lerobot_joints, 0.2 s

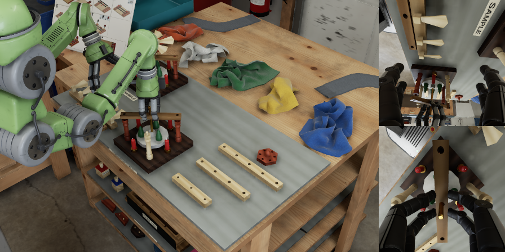R joints -16 -14 67 61 119 149 91, 475 -89 1007, 0 -1 -100, 72 69 -1, 15, tips 19 -16 145, 18 16 145, -18 15 145, -18 -16 145. L joints 10 -13 57 66 157 142 -49, 492 141 1008, 4 -50 -87, 100 9 0, 126, tips 18 74 147, 18 -74 147, -18 -74 147, -18 74 147. Torso joints 826. Base. Camera -177 -999 1885, 51 57 -64, 73 -68 -2
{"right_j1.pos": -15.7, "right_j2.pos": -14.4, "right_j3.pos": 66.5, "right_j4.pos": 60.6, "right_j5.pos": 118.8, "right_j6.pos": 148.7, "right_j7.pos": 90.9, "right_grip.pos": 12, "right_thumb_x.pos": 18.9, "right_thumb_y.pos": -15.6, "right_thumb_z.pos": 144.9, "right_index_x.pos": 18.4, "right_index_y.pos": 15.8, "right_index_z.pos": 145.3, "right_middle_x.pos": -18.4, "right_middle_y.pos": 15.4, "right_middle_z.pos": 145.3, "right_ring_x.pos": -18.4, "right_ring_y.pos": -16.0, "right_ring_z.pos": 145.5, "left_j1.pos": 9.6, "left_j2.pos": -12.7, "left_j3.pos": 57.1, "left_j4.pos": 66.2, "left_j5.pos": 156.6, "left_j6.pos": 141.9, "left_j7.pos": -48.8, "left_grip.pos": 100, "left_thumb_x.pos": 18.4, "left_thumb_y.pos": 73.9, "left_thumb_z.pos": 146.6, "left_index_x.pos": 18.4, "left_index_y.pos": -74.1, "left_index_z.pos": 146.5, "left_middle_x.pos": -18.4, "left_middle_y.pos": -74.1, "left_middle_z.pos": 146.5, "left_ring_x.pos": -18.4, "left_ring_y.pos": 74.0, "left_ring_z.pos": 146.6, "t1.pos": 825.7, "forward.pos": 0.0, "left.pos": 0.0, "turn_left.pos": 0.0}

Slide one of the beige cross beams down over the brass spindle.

{"right_j1.pos": -15.7, "right_j2.pos": -14.2, "right_j3.pos": 65.4, "right_j4.pos": 61.2, "right_j5.pos": 119.5, "right_j6.pos": 147.8, "right_j7.pos": 91.6, "right_grip.pos": 0, "right_thumb_x.pos": 18.8, "right_thumb_y.pos": 8.1, "right_thumb_z.pos": 132.3, "right_index_x.pos": 18.4, "right_index_y.pos": -17.4, "right_index_z.pos": 127.2, "right_middle_x.pos": -18.4, "right_middle_y.pos": -18.6, "right_middle_z.pos": 126.0, "right_ring_x.pos": -18.4, "right_ring_y.pos": 18.7, "right_ring_z.pos": 126.2, "left_j1.pos": 9.6, "left_j2.pos": -12.7, "left_j3.pos": 57.0, "left_j4.pos": 66.2, "left_j5.pos": 156.6, "left_j6.pos": 141.9, "left_j7.pos": -48.8, "left_grip.pos": 100, "left_thumb_x.pos": 18.4, "left_thumb_y.pos": 74.0, "left_thumb_z.pos": 146.6, "left_index_x.pos": 18.4, "left_index_y.pos": -74.1, "left_index_z.pos": 146.5, "left_middle_x.pos": -18.4, "left_middle_y.pos": -74.1, "left_middle_z.pos": 146.5, "left_ring_x.pos": -18.4, "left_ring_y.pos": 74.1, "left_ring_z.pos": 146.5, "t1.pos": 825.8, "forward.pos": 0.1, "left.pos": 0.0, "turn_left.pos": 0.0}
